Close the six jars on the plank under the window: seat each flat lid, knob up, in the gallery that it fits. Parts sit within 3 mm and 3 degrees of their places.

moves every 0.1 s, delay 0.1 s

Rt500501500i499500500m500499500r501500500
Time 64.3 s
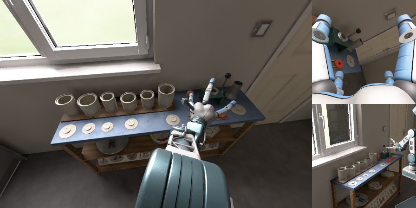C548 R561607355555507583582476447160t500407658i593500658m500593658r407500658e503551258

R501500499t500512500i488500500m500488500r512500500
R503501498
R503501498t500511499i489500499m500489499r511500499
R502500499t500511499i490500499m500490499r510500499
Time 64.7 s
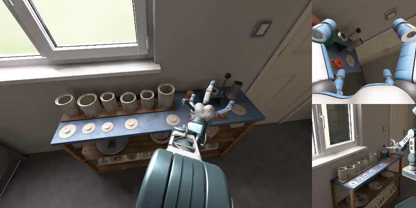C548 R561607355555507583582476448143t500419658i581500658m500581658r419500658e503551258

Rt500512500i489500500m500489500r511500500
Rt500512500i488500500m500488500r512500500
Rt500513500i488500500m500488500r512500500
Rt500512500i488500500m500488500r512500500
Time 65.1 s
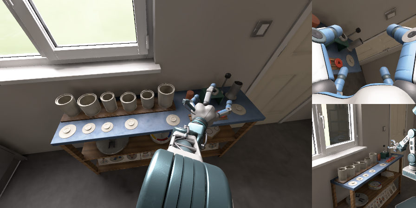C548 R562607354555507583582476448115t500434657i568500658m500568658r432500658e503551257

Rt500512500i488500500m500488500r512500500
R502500501499501499500t500512500i488500500m500488500r512500500
R504499503497501498500t500512500i488500500m500488500r512500500
R506499505495502497500t500512500i488500500m500488500r512500500
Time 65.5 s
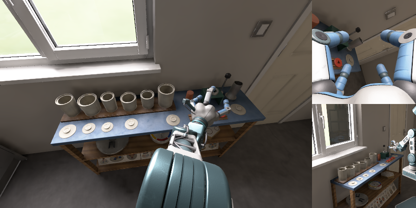C548 R563607355556508582581473447085t500450657i554500658m500554658r446500658e503551258

R508499506493503496500t500512500i488500500m500488500r512500500
R511498508491505495500t500512500i488500500m500488500r512500500e496499508
R514497508489506495500t500505500i488500500m500488500r512500500e496498510
R518497509488506494500t500505500i494500500m500494500r507500500e498499510
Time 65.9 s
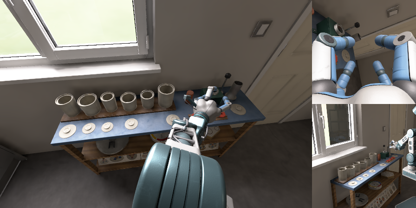C548 R567606358562514577575461446058t500463657i540500658m500540658r460500658e502550261

R521495507486507494500i494500500m500494500r506500500e500499511
R523494506484508494500i497500499m500497499r503500499
R524492504483509495500t500505498i491500497m500491497r508500497
R526492501482509496500t500502499i497500499m500497499r503500499
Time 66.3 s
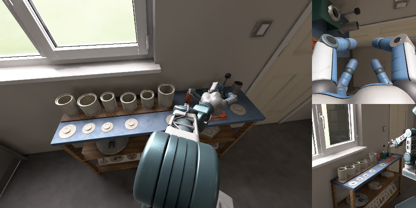C548 R577604360572525565565443449048t500467657i534500657m500534657r466500657e503550266

R527492499481509498500t500505498i493500498m500493498r508500498
R528492495480509500500t500507498i490500497m500490497r511500497e512501513
R527492492480509502500t500497501i503500501m500503501r497500501e517501512
R529493491479508503500t500495502r494500502e522503512
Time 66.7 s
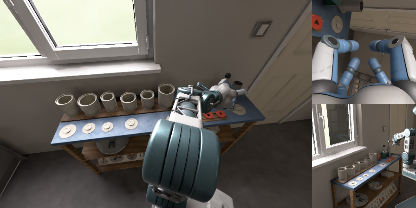C548 R589601358580540545558429460035t500472655i526500655m500526655r475500655e507550271

R526492490480505505500i507500503m500507503r492500503e523503512
R521492490481502507500e524502509
R521493491482499509500m500501501e527502508
R519494490484497509500e530503505
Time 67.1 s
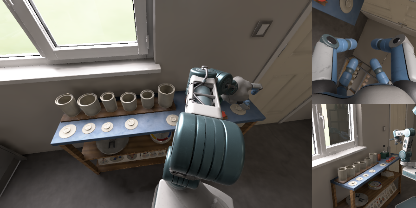C548 R598599353576558528564426479047t500467657i533500657m500533657r467500657e517551275

R516494489485495510500e531503502
R513493488487493511500e532503499
R511493486489491512500e533504496
R508494484490489513500e533504493
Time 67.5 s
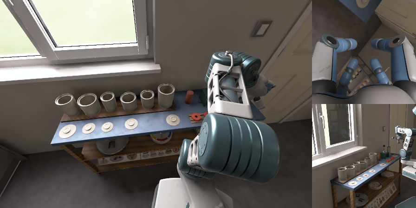C548 R603596347563574522576435500048t500467657i533500658m500533658r467500658e531553274

R505494484492488513500e532504491
R502493484494487512500e530504489
R499492483495487512500e528504487
R497492482497487511500e526503486
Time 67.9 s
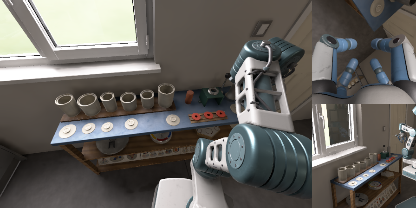C548 R603593340544586525584451521048t500467657i533500658m500533658r467500658e543555269

R496492483498487510500e524503485
R495492484499487509500e521503486
R494492486500488508500e518503487
R494493487500490507500e515502488
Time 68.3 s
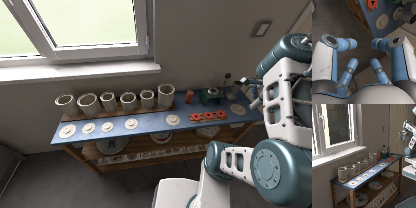C548 R600590333527591531584462538048t500467657i533500658m500533658r467500658e552556262

R495494488501492506500e512502489
R496495490501493504500e510502491
R497496493501495503500e507501494
R498497497500497502500e504500496
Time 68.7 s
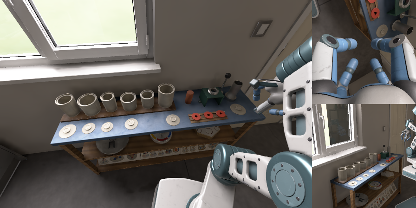C548 R598588329518592535582467547048t500467657i533500658m500533658r467500658e556557258

R499499498e502499499
Re501500500
hold
R500500500500500500500
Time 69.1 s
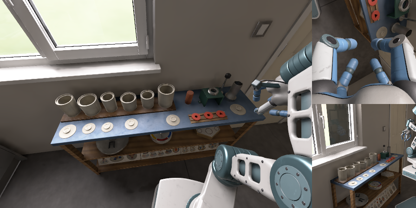C548 R598588329516592535582468548048t500467657i533500658m500533658r467500658e557557258

R500500501
R503504505
R508509509
R512513512e547497478
